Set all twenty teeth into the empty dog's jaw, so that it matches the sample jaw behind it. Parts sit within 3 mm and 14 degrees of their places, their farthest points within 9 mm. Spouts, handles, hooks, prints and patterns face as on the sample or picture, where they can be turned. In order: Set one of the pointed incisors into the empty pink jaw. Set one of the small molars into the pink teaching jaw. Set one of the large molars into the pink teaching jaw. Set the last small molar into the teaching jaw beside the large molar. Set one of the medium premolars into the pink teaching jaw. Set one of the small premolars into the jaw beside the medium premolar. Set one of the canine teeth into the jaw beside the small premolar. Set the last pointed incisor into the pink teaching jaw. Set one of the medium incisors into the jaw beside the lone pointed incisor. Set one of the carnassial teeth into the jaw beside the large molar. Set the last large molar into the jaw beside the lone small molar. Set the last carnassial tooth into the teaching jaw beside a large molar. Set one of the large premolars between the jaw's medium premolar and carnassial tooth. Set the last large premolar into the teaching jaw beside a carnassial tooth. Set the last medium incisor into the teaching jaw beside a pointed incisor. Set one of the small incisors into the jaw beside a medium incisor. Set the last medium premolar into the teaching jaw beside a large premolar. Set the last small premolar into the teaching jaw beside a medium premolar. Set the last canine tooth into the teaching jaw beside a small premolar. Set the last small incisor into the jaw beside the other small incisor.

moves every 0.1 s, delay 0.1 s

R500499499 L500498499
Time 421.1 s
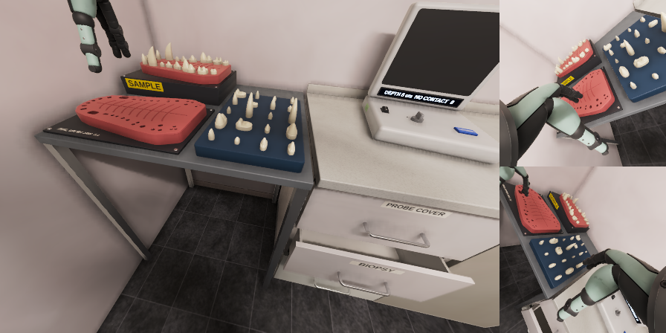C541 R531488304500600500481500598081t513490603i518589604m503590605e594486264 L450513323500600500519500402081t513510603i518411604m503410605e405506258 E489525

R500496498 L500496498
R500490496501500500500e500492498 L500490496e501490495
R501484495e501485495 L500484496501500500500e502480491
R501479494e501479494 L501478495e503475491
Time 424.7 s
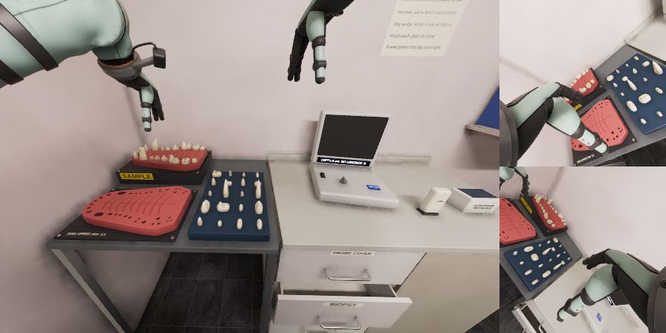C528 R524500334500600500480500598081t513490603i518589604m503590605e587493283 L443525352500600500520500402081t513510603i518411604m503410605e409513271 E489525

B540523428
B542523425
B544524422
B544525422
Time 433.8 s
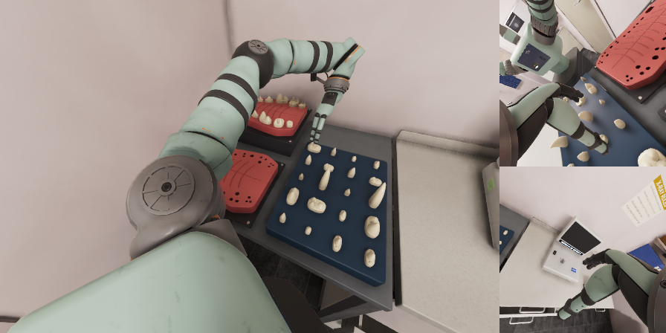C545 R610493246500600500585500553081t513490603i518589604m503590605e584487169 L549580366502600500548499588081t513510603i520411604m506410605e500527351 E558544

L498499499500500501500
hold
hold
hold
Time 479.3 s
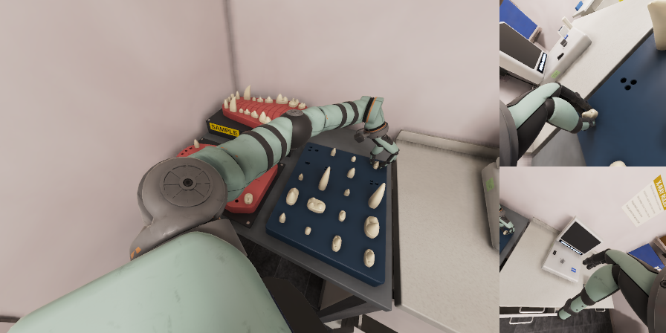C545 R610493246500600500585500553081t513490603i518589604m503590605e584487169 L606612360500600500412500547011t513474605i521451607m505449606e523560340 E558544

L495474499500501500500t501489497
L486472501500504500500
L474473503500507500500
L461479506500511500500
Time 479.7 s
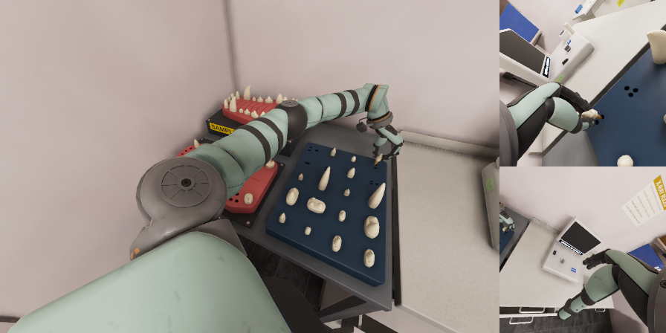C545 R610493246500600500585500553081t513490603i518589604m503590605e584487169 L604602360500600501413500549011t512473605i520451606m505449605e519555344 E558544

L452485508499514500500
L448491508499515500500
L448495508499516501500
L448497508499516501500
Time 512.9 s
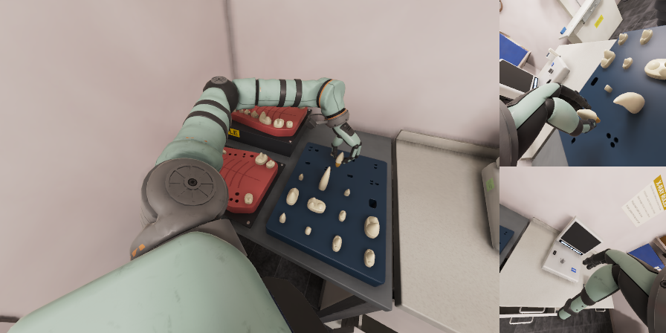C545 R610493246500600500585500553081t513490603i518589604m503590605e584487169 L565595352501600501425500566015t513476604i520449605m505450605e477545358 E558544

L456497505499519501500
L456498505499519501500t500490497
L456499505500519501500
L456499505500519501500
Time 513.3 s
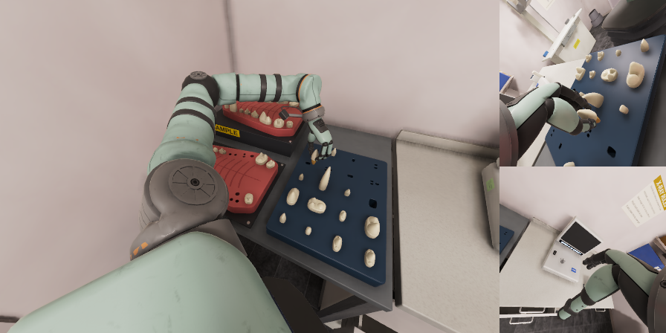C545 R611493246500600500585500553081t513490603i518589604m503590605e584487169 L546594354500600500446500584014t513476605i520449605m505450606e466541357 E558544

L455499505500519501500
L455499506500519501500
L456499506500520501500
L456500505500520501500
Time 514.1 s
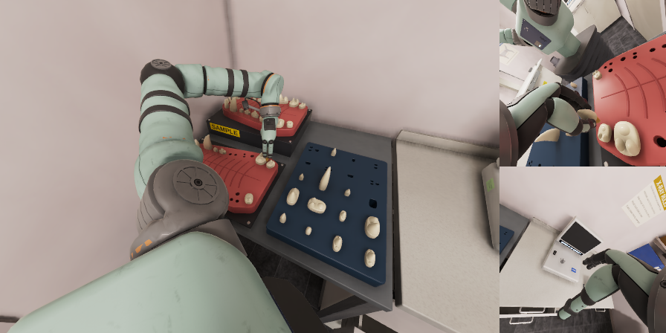C545 R611493246500600500585500553081t513490603i518589604m503590605e585487169 L507595360501600500501500600014t513476604i520449605m505450605e448533351 E558544

L456499505500519501500
L456499505500519501500
L455499505500519501500
L455499505500519501500
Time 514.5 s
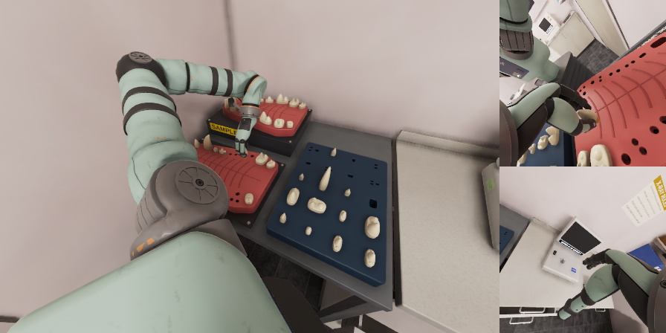C545 R611493246500600500585500553081t513490603i518589604m503590605e585487169 L488595362501600500529500596014t513476604i520449605m505450605e441528346 E558544

L456499505500519501500
L455499506500519501500
L456499506500519501500
L456499505501520501500
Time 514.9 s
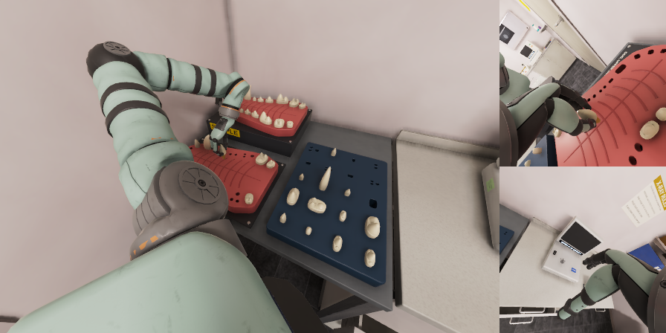C545 R611493247500600500585500553081t513490603i518589604m503590605e585487169 L469595365501600500555500584014t513476604i520449605m505450605e435522340 E558544

L455499505501520501500e487488483
L455499505500519501500
L456500505500518501500
L457502505500518501500
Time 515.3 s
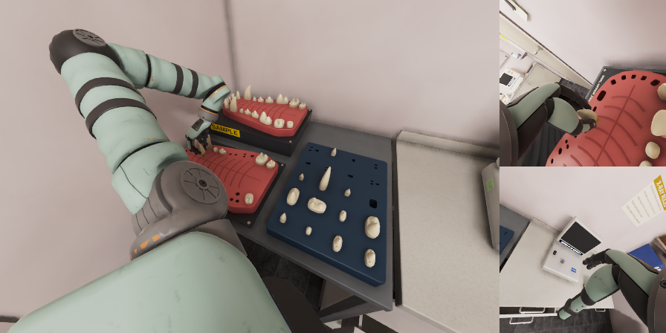C545 R611493247500600500585500553081t513490603i518589604m503590605e585487170 L449595368500600500577500564014t513476604i520449605m505450605e430516332 E558544

L461503505501517500500
L466503504501515500500
L472505502500512501500
L478507502500509501500
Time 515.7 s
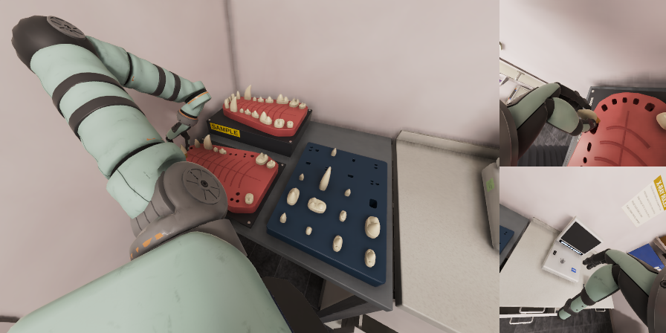C545 R611493247500600500585500553081t513490603i518589604m503590605e585487170 L432597370501600500590500543014t513476604i520449605m505450605e427512326 E558544

L487507501501506500500
L495506500501503500500
L499503499t500491498i499504499m500505498
L500500498t500493498i499503499m500504498
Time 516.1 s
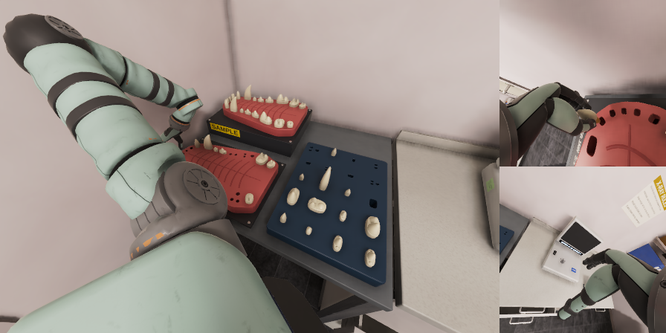C545 R611493247500600500585500553081t513490603i518589604m503590605e585487170 L426601371500600500594500534014t513476604i520449605m505450605e426512325 E558544

hold
hold
hold
hold
L499500499t500488497i499505498m499506498
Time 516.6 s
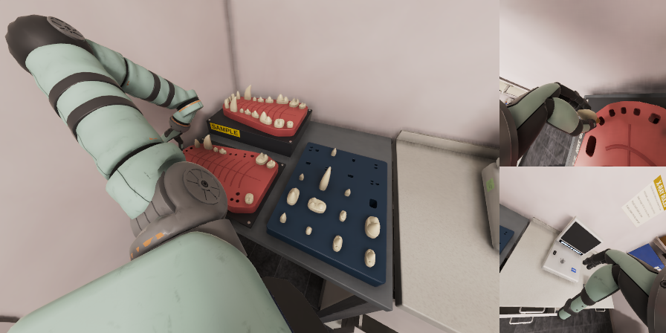C545 R611493247500600500585500553081t513490603i518589604m503590605e585487170 L426602371500600500594500534015t513477604i520449605m506450605e426512325 E558544

L498501499t501483495i499507497m499508497
L499504499500501500500
L499506498t501483495i499508498m500509497
L499509498m500509496e498506504
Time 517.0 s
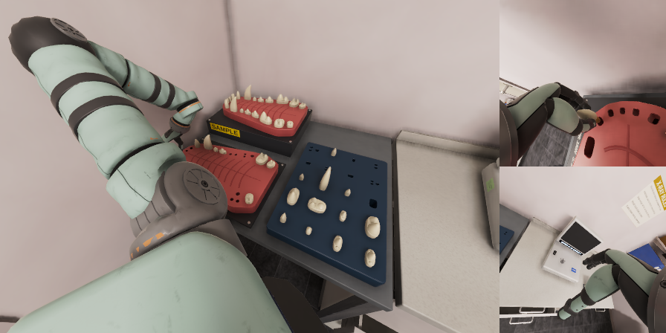C545 R611493247500600500585500553081t513490603i518589604m503590605e585487170 L425603371500600500594500534013t513476604i520449605m505450605e427512326 E558544

L500511498
L500510498
L500509499
L500508499
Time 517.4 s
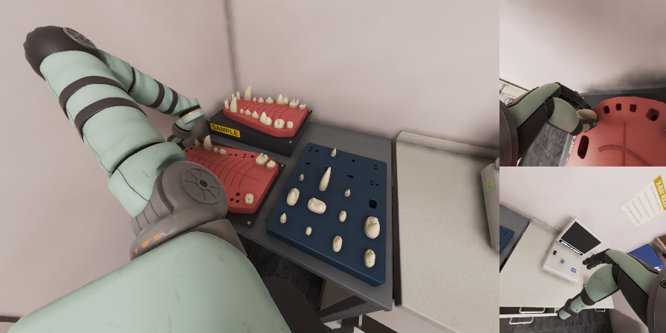C545 R611494247500600500585500553081t513490603i518589604m503590605e585487170 L425608371500600500594500533013t514476604i520449605m505450606e427515329 E558544

L500505498
L500503499t500482494i499508497
L499503499t500480492i498509496m499510495
Lt501478492i498510496m499511495
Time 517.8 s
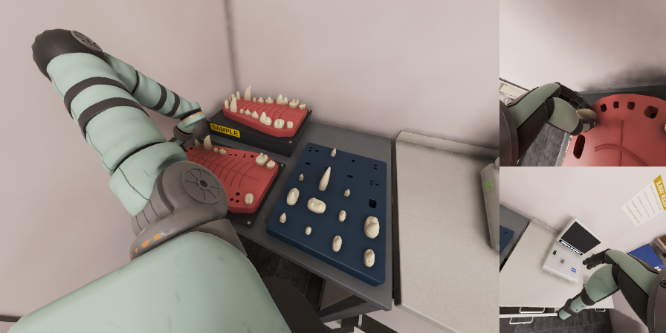C545 R611494247500600500585500553081t513490603i518589604m503590605e585487170 L425610372500600500594500534013t514476604i520450605m505450605e427516330 E558544

Lt501476491i498510496
Lt501482494i499508497m500509496
L500501499t500494498i500503499m500503499
Lt500501500i500499500m500499500
L499500499t500502500i500499500m500499500
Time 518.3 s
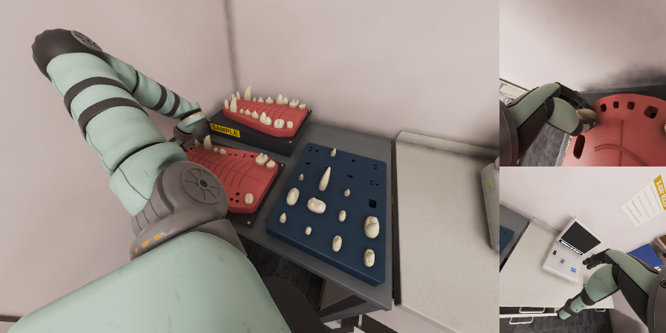C545 R611494247500600500585500553081t513490603i518589604m503590605e585487170 L425610371500600500594500533014t514476604i520449605m505450605e427516330 E558544

Lt500502500i499498500m500498500
L500498499t500502500i500497500m500498500
L500496499t500505500i500493500m500492500
L500492498i500493500m500491500
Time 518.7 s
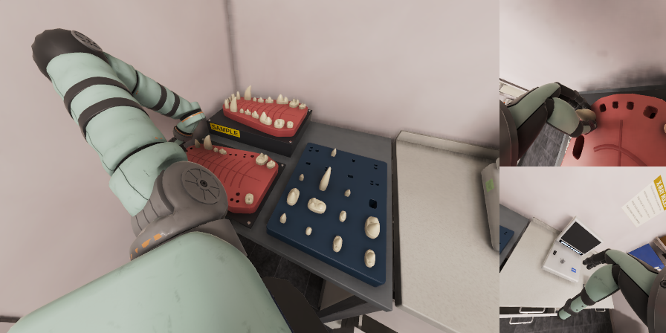C545 R611494247500600500585500553081t513490603i518589604m503590605e585487170 L425611371500600500594500533019t513479604i520447605m505448605e427516330 E558544

L500486498t499502500m500493500
L501478498500499500500
L506474499500497500500
L519479499500491500500
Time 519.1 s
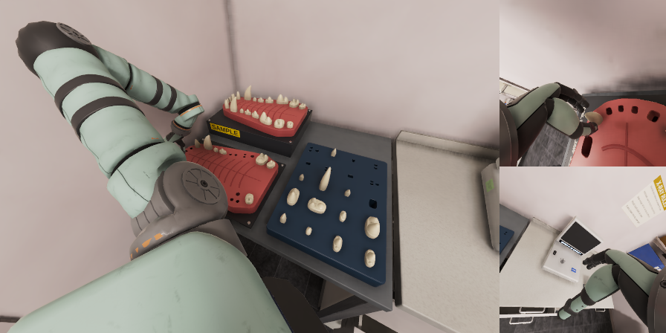C545 R611494247500600500585500553081t513490603i518589604m503590605e585487170 L426604371500600500594500535029t513482604i520440605m505440605e427514327 E558544

L533486500500485500500
L540491501500483500500
L542494501500482500500
L542497500500481500500
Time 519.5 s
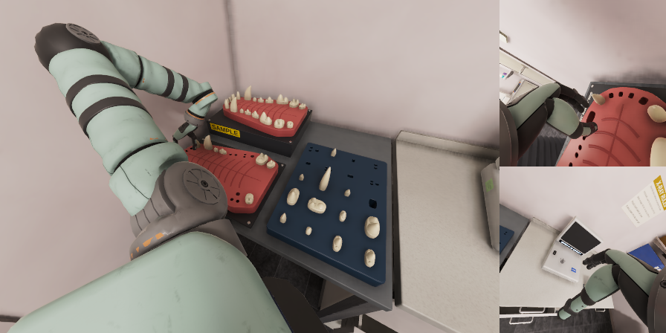C545 R611494247500600500585500553081t513490603i518589604m503590605e585487170 L441598372499600500584500554029t513482604i520440605m505440605e429515330 E558544

L541498499500481499500
L541498499500481499500
L541499499500481500500
L542500500500481500500
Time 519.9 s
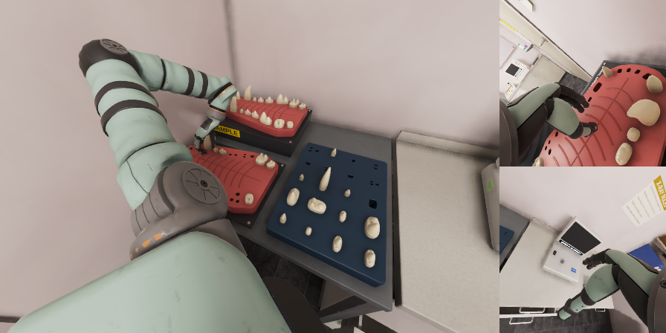C545 R611494247500600500585500553081t513490603i518589604m503590605e585487169 L459598372499600500564500576029t513482604i520440605m505440605e434521339 E558544

L542500500501482499500
L542500500501482499500
L541499500500481499500
L541499500500481499500
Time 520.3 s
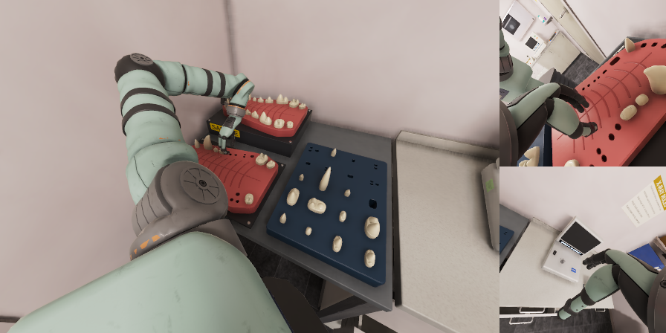C545 R611494247500600500585500553081t513490603i518589604m503590605e585487169 L478599373500600500540500592029t513482604i520440605m505440605e441529346 E558544

L541499500500481500500
L541499500500481500500e520511510
L542500499501481499500
L542499499501482499500
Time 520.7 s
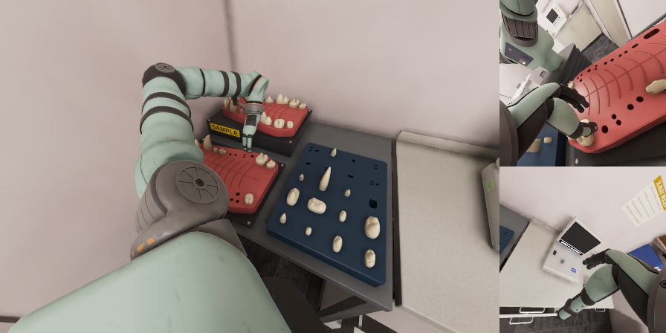C545 R611493246500600500585500553081t513490603i518589604m503590605e585487169 L497599374499600500512500599029t513482604i520440605m505440605e450535352 E558544

L541499500500482499500
L541500500500481499500
L541500500501481499500
L541500501501481499500
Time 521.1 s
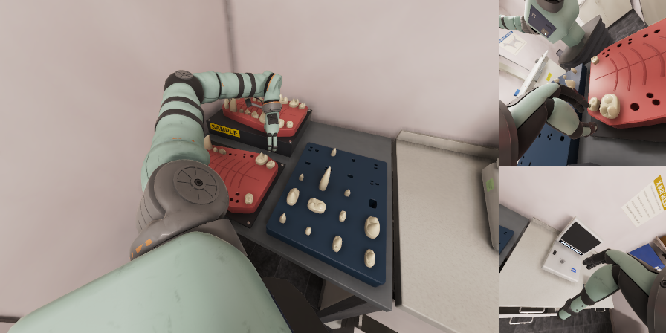C545 R611493246500600500585500553081t513490603i518589604m503590605e585487169 L516599374499600499483501599029t513482604i520440605m505440605e458540355 E558544

L542499500501481499500
L542499500501481499500
L541500500501481500500
L541500500501481499500
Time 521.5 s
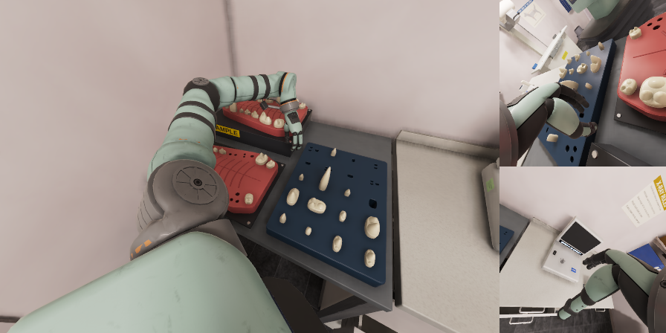C545 R611493246500600500585500553081t513490603i518589604m503590605e585487169 L535600375499600499456500590029t513482604i520440605m505440605e467545357 E558544

L541500500501481499500
L541500501501481499500
L541501501501481499500
L541503500501481499500
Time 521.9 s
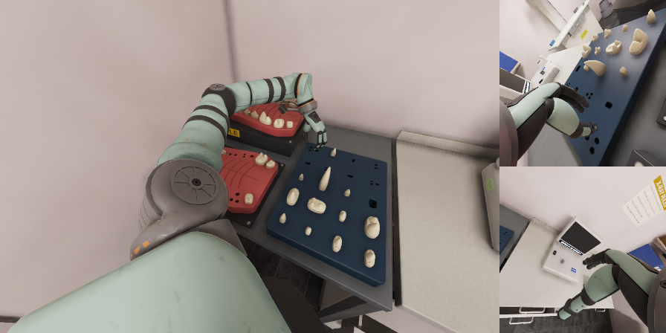C545 R610493246500600500585500553081t513490603i518589604m503590605e584487169 L553600376499600499432500573029t513482604i520440605m505440605e477550358 E558544

L541504500502482499500
L537506500502483499500
L531510501501485499500
L520514501501491500500
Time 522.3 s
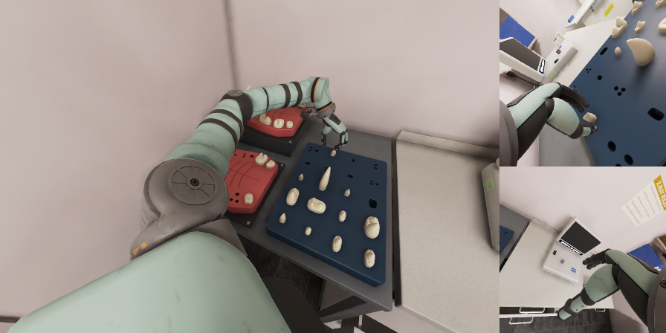C545 R610493246500600500585500553081t513490603i518589604m503590605e584487169 L570603377500600499415500552029t513482604i520440605m505440605e488553356 E558544

L508517500502496500500
L501515500501498499500
L499511499
L499505499
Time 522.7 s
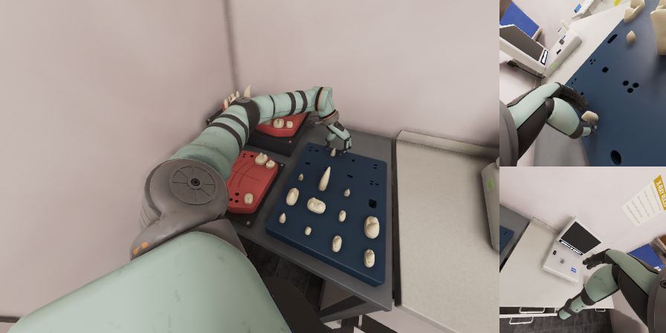C545 R610493246500600500585500553081t513490603i518589604m503590605e584487169 L575611377500600499412500547029t513482604i520440605m505440605e492557355 E558544

hold
hold
L499499499t500498500i500501500m500503500
L498500499t500495500i500504500m500505500
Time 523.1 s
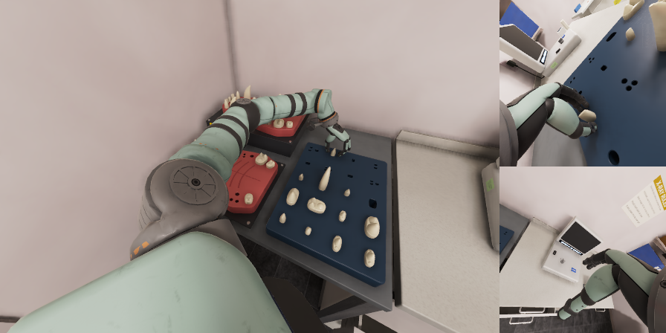C545 R610493246500600500585500553081t513490603i518589604m503590605e584487169 L575612377500600500412500547029t513481604i520440605m505440605e492558355 E558544

hold
Li500504500m500505500
Lt500497500i500504500m500505500
Lt500497500i500504500m500505500
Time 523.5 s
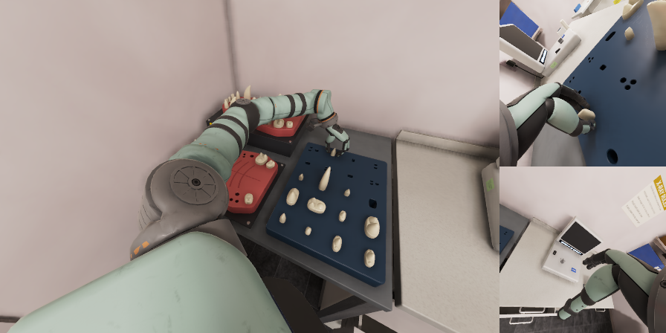C545 R610493246500600500585500553081t513490603i518589604m503590605e584487169 L574612377500600500412500547019t513477604i520444605m505446605e492559355 E558544

Li500504500m500505500
Lt500497500i500504500m500505500
Lt500496500i500504500m501500500
Lt500501500i500504500
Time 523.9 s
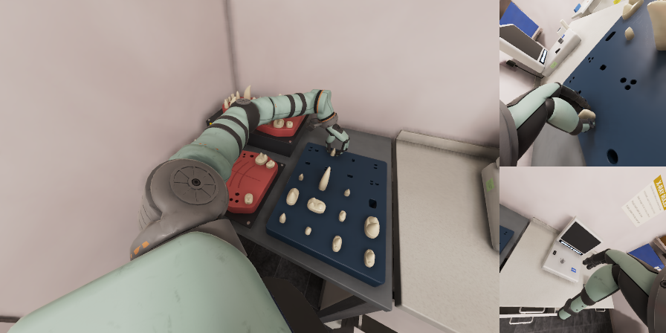C545 R610493246500600500585500553081t513490603i518589604m503590605e584487169 L574612377500600500412500547013t513475604i520449605m505450606e492559355 E558544

L499493499t500498500i500501500m500503499
L499486499t500494498i499502499m499506498
L498478498t501492498i499501499
L496472498501502500500t501492498i499502499
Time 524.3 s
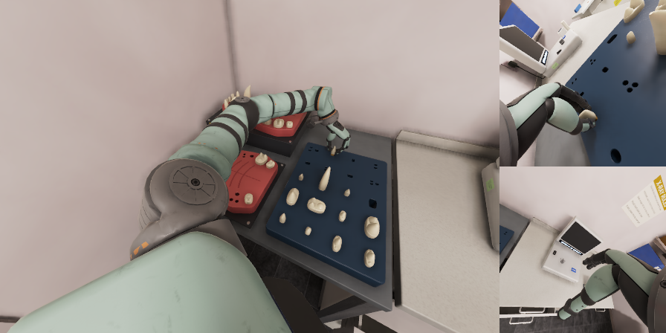C545 R610493246500600500585500553081t513490603i518589604m503590605e584487169 L574608377500600500412500547012t513475604i520450605m505451605e492557355 E558544

L485472499500508500500i500503499
L473475499500514500500
L466481500500517500500t500492498i500504499m500505498
L463487499500519500500t500491498
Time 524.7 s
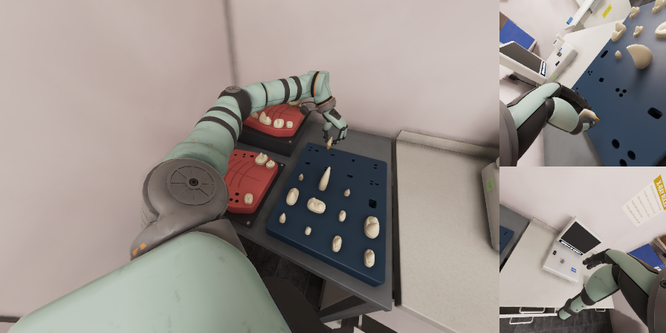C545 R610493246500600500585500553081t513490603i518589604m503590605e584487169 L566598377500600501419500559011t513474604i520450605m505451605e487551357 E558544

L462492499499519501500t500490497i499504499
L462495499499519501500m500505498
L463497499500520500500
L463497499500520501500
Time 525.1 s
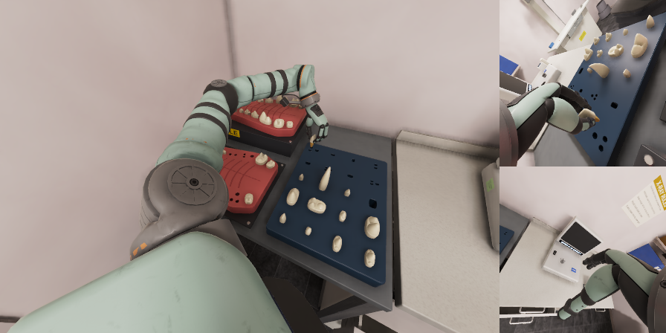C545 R610493246500600500585500553081t513490603i518589604m503590605e584487169 L550595377500600500440500580010t513473604i520450605m505451605e479547357 E558544

L462498499500519501500
L462499499500519501500
L462499499499519501500
L463499499499519501500
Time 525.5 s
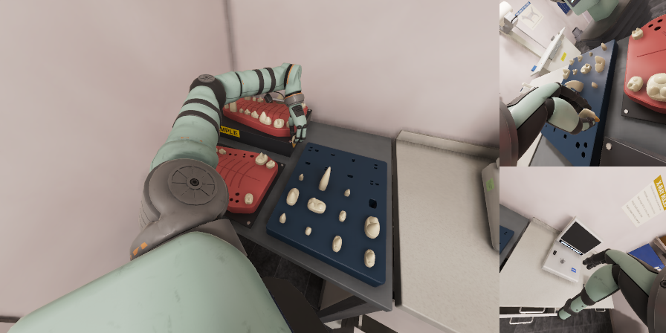C545 R610493246500600500585500553081t513490603i518589604m503590605e584487169 L534595377500600501465500594010t513473604i520449605m505451606e471544357 E558544

L463499499500520500500
L463499499500520500500
L463499499500519501500
L462499499500519501500
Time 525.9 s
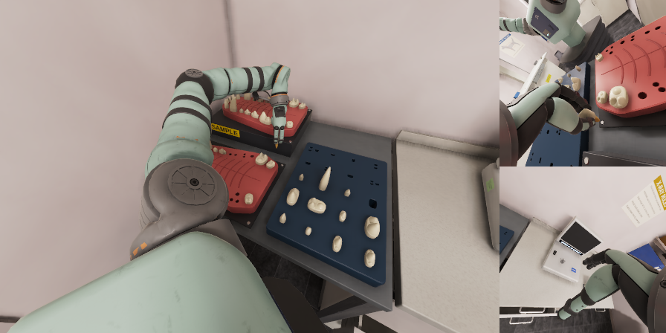C545 R611493246500600500585500553081t513490603i518589604m503590605e585487169 L517595377501600500494500600010t513473604i520449605m505451606e464540356 E558544

L462499499500520501500
L463499499500520501500
L463499499500519501500
L463499499500519501500
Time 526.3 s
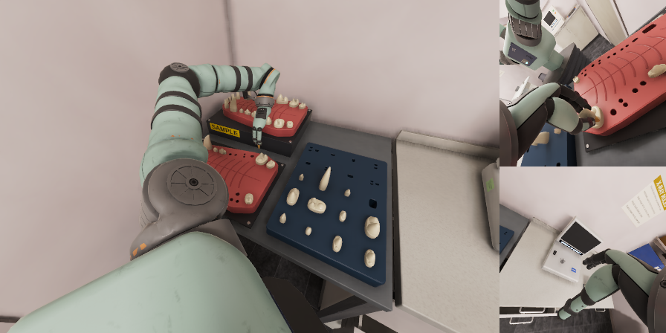C545 R611493246500600500585500553081t513490603i518589604m503590605e585487169 L501595377500600500523500597010t513473604i520449605m505451606e457536354 E558544

L463498499500520501500
L463498499500520500500
L463499499500519500500
L462499499500519501500
